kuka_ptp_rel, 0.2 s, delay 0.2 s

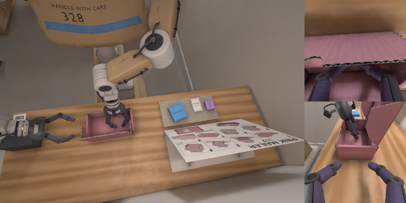R joints 66 46 -93 74 -35 40 125, 421 -175 69, 0 85 -53, 100 0 0, 56, tips 0 -37 146, 0 36 146. L joints 82 -10 -113 76 -68 -28 87, 427 27 19, 42 3 -91, 0 100 3, 19, tips 0 17 147, 0 -18 146. Torso joints 564. Base. Camera 618 104 754, -37 13 -92, 16 98 7

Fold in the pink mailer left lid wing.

R: PTP_REL {A1 -0.05, A2 0.13, A3 0.04, A4 0.20, A5 0.03, A6 -0.09, A7 0.00}
R: GRIP(55.9)
L: PTP_REL {A1 0.00, A2 -0.02, A3 0.02, A4 0.12, A5 -0.10, A6 -0.09, A7 0.15}
L: GRIP(34.7)
L: SET_thumb({thumb_x 0.0, thumb_y 0.4, thumb_z -1.0})
